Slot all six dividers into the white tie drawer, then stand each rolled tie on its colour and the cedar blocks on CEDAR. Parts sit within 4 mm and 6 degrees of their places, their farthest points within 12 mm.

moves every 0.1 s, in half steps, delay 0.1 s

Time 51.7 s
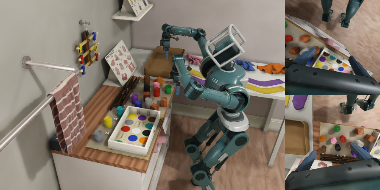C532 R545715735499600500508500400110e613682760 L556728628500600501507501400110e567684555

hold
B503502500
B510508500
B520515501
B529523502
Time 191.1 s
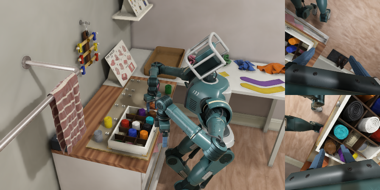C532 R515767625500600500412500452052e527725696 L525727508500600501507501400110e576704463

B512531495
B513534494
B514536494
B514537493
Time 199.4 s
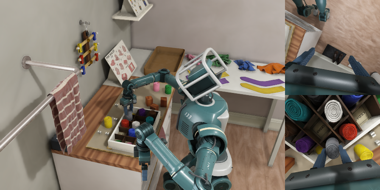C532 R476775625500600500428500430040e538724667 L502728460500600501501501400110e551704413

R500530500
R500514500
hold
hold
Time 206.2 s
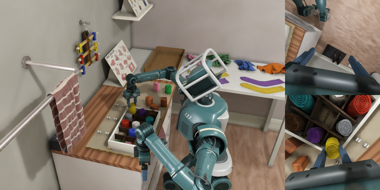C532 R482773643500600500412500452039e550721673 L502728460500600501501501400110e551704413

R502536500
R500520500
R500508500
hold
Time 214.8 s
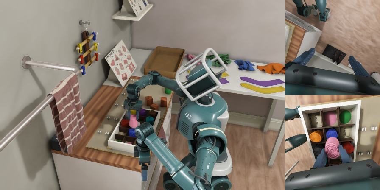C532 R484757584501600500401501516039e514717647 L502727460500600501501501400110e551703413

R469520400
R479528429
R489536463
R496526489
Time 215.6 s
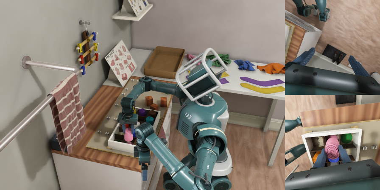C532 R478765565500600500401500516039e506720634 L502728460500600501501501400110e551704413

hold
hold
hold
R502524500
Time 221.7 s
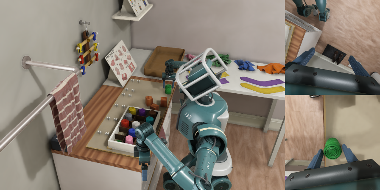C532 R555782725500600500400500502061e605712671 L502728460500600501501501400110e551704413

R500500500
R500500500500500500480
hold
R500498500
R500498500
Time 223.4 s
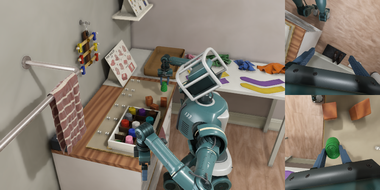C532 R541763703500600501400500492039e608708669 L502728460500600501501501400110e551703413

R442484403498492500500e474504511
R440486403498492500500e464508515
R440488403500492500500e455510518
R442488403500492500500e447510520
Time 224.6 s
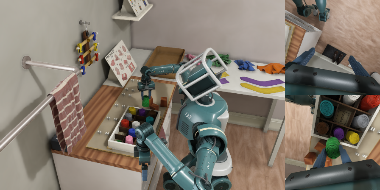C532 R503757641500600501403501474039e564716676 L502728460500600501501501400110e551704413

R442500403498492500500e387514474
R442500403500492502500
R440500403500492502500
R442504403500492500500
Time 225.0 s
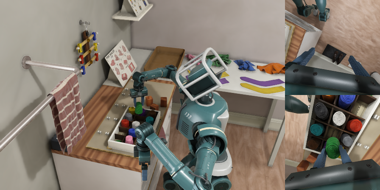C532 R491757621500600501405500469039e541719669 L502727460500600501501501400110e551704413

R442504403498492500500
R442506403498490500500
R442506403500490502500
R442508403500490502500
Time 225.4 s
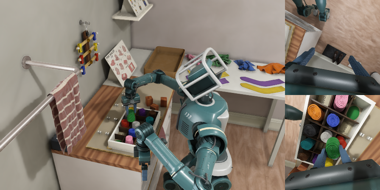C532 R478758600501600500407501463039e521722655 L502728460500600500501500400110e551704413

R442510403498490502500e430498419
R442516405498490500500
R445520410500490500500
R456524429500490502500
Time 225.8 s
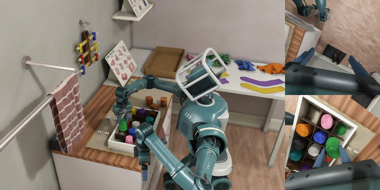C532 R467760582501600500410501457039e510721641 L502728460500600501501501400110e551704413

R469524453498492502500
R486516478
R495506495498498500500
hold
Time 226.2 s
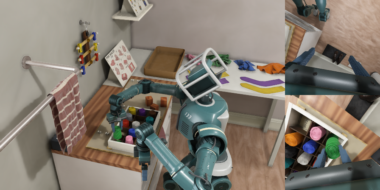C532 R461765571500600500412500452039e504723630 L502727460500600501501501400110e551704413

hold
R500500500
hold
R502516500
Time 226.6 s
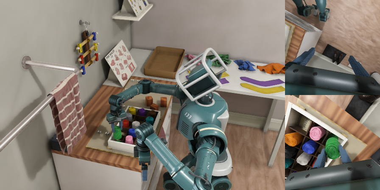C532 R461765571500600499412500452039e504723630 L502728460500600501501501400110e551704413

R502540502
R502558502
R500558500
R500548500
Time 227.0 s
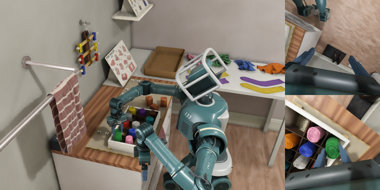C532 R461774571501600500412500452039e505728631 L502728460500600501501501400110e551704413

R500534500
R500520500500500502500
hold
hold
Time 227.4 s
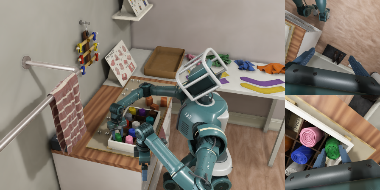C532 R461780571500600500412500452039e506730631 L502728460500600501501501400110e551704413

R500500500500500500513
hold
hold
hold
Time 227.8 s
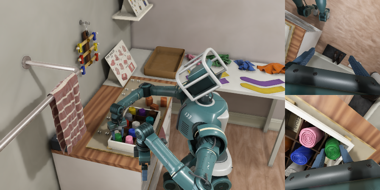C532 R461780571500600500412500452052e506730631 L502728460500600501501501400110e551704413

hold
R500484500
R500460500
R503436504
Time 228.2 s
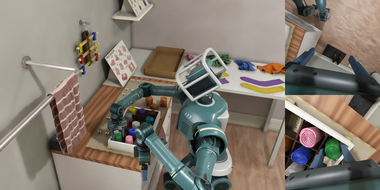C532 R461778571500600500412500452052e505728631 L502728460500600501501501400110e551704413

R508422513500504500500
R527438536500510500500
R548470562500514500500
R560496583500514498500
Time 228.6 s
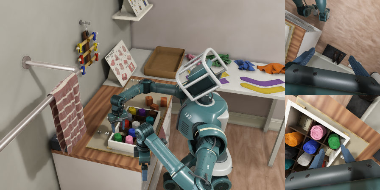C532 R465765576499600500410499456052e509723639 L502728460500600501501501400110e551704413

R565504588500514498500
R565506588502512498500
R565506586502512500500
R565506586500512500500
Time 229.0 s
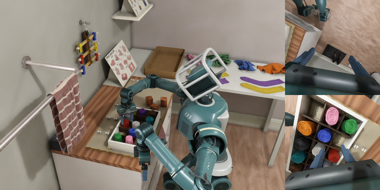C532 R478765594500600500406500465052e523724656 L502728460500600501501501400110e551704413

R565506588500512498500
R565508588500510498500
R565508586500510498500
R565508586502510498500
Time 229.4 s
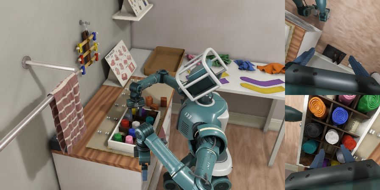C532 R492767613499600500404499473052e544722670 L502728460500600501501501400110e551704413

R565508586502512500500
R565506586500512500500
R565506588500510500500
R565508588500510498500
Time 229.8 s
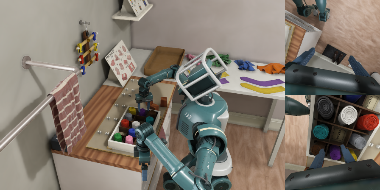C532 R505768631499600500402499481052e569716677 L502728460500600501501501400110e551704413

R565510586500512498500
R565508586500512500500e612466488
R565508588502512500500e604472481
R563510588500512500500e593476475
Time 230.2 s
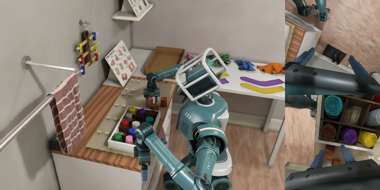C532 R519770650499600500401499489052e592708675 L502728460500600501501501400110e551704413

R563510586500512500500
R565510586500512500500
R565510586500512498500
R557512577500514498500
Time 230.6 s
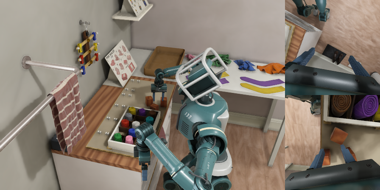C532 R533772668499600500400499497052e609703669 L502728460500600501501501400110e551704413

R546512563502514500500e535494479
R528508540502510500500e524500487
R511504516e509504496
R503500504500502500500
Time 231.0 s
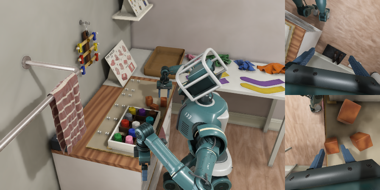C532 R542774679500600500400500506052e614703666 L502727460500600501501501400110e551704413

hold
R500500498500500500506
R498504498
R498510500
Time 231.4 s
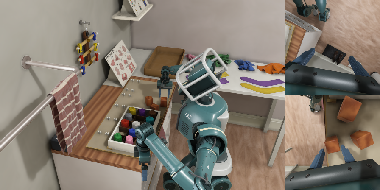C532 R542774679500600500400500506058e614703666 L502728460500600501501501400110e551704413

R500516500
R500518500
R500520500
R500524500
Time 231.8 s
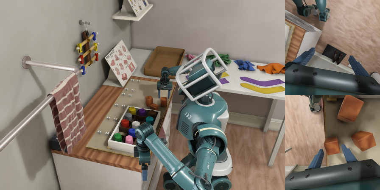C532 R542777679500600500400500506058e613703666 L502728460500600501501501400110e551704413

R500518500
R500508500
R500502500
hold
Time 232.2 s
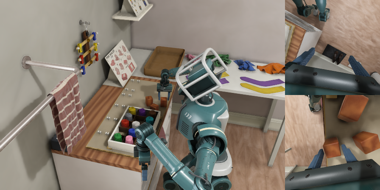C532 R542780679500600500400500506058e612703667 L502728460500600501501501400110e551704413

R500500500500502500460
R500500500500502500460
R500500500500500500460
R500500500500498500460
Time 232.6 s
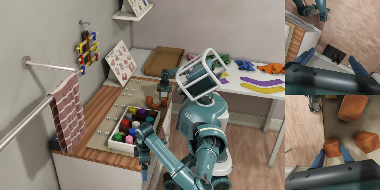C532 R542780679500600500400500507048e612703667 L502728460500600501501501400110e551704413

R500500500500500500490
R500484500500500500490
R500462500500500500490
R492438489500502498500
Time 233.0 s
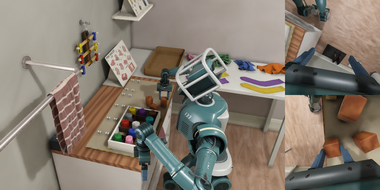C532 R542777680500600500400500506047e613702666 L502728460500600501501501400110e551704413

R479420473500504498500e496500503
R463422454502506500500e482506511
R450436438502508500500
R440454426500508500500
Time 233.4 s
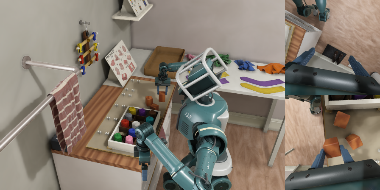C532 R534761671500600501401500511047e609703668 L502727460500600501501501400110e551704413

R435466420500508500500
R434476417498508500500
R434484417498508500500
R433490415500508500500
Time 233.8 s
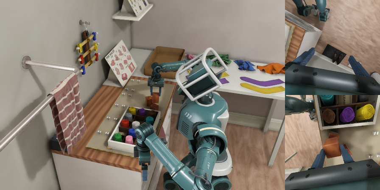C532 R520756653500600500401500516047e592706675 L502728460500600501501501400110e551704413

R432494415500508500500
R432500415500508502500
R432506415500508502500
R434514417500508500500
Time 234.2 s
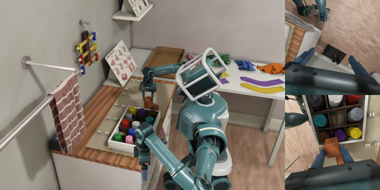C532 R506755635500600501402500522047e566716677 L502727460500600501501501400110e551704413

R434522417500508500500
R447528430498508500500e412530473
R463532454498506502500
R482526477500504502500
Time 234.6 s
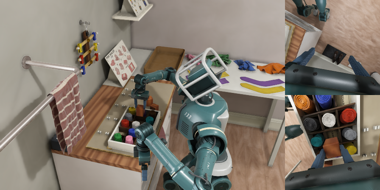C532 R495761621501600500404501527047e547723672 L502728460500600501501501400110e551704413

hold
hold
hold
R500504500
R500526500498500500500
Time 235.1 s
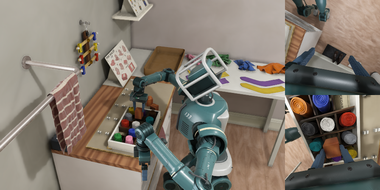C532 R494763620500600501404500528047e546724671 L502727460500600501501501400110e551704413

R502550500
R504560499
R502556500
R500542500
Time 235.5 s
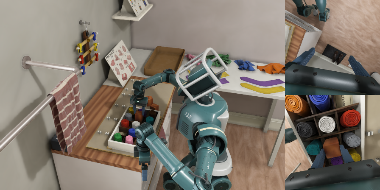C532 R494773620500600500404500528047e548726671 L502727460500600501501501400110e551704413

R500528500
R500514498
hold
R500500500
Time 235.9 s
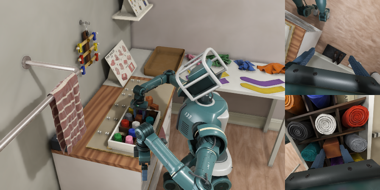C532 R494778620500600500404500528047e548727671 L502727460500600501501501400110e551704413

hold
R500500500500500500511
hold
hold
hold
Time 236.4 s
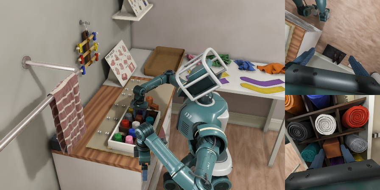C532 R494778620500600500404500528058e548727671 L502728460500600501501501400110e551704413

R500496502
R501476506500496500500
R505456517500492500500
R515452548500484500500
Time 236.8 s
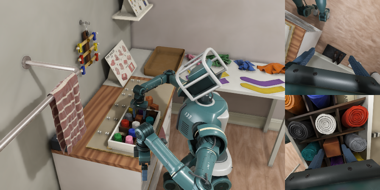C532 R494775620500600500404500526058e549725672 L502728460500600501501501400110e551704413

R525464583500478500500
R531478602500476500500
R532492606500476500500
R532502606500476500500
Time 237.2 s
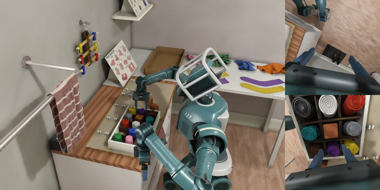C532 R500768638500600500401500511058e566717677 L502727460500600501501501400110e551704413

R534506608500476498500
R534510608500476500500
R532512606500476500500e556474496
R532516606500476500500e546480494
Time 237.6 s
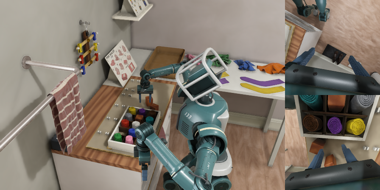C532 R507770661500600500400500494058e581709677 L502728460500600501501501400110e551704413

R531518602500476500500e535482494
R528518584502476500500e526488495
R519514560500480500500
R508510531500488500500
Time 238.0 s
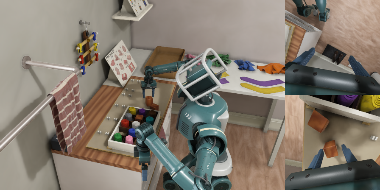C532 R513773680500600500403500477058e587707676 L502727460500600501501501400110e551704413

R504504511
hold
hold
hold
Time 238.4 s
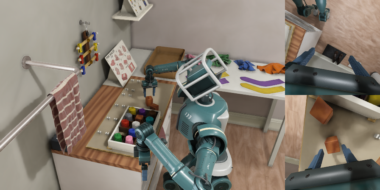C532 R514774683500600500403500474058e587706676 L502728460500600501501501400110e551704413

hold
R498500498
hold
R498502498
hold
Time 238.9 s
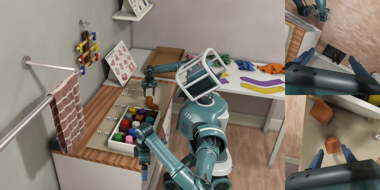C532 R514774682500600500403500474058e587706676 L502728460500600501501501400110e551704413

hold
hold
R502512502
R502524502
R502528502500502500500
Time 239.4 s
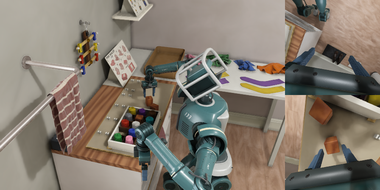C532 R514776683500600500403500474058e587707676 L502728460500600501501501400110e551704413

R500524500
hold
R500504500
hold
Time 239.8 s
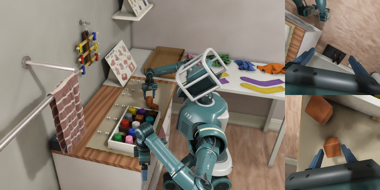C532 R514780683500600500403500475058e586707676 L502728460500600501501501400110e551704413

hold
R500500500500500500460
R500500500500500500460
R500500500500500500460
R500500500500500500490
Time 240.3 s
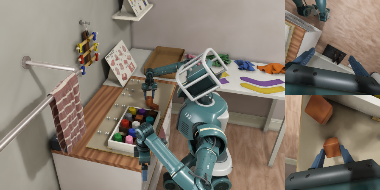C532 R514780683500600500403500475047e586707676 L502728460500600501501501400110e551704413

R500486500500500500490
R500462500500498500490
R491440483502490500500
R476428456502478500500
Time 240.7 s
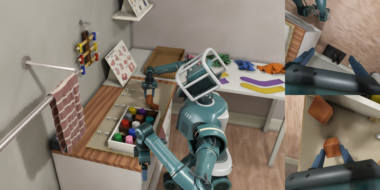C532 R513773682500600500404500472047e587706676 L502727460500600501501501400110e551704413

R463434430500470500500
R455448413500468500500
R450462405500470500500
R449470402500472500500
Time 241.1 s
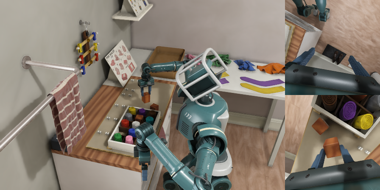C532 R504761664500600501412500452047e578711677 L502727460500600501501501400110e551704413

R449476400500472500500
R449480398500472500500
R447482398498472500500e402534485
R447486398498474500500
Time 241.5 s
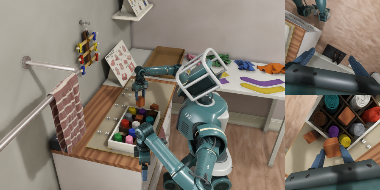C532 R493757643500600500424500435047e558719675 L502727460500600501501501400110e551704413

R447488398500474500500
R449492398500472500500
R449494398500472500500e402504451
R449498398500472500500e412480451
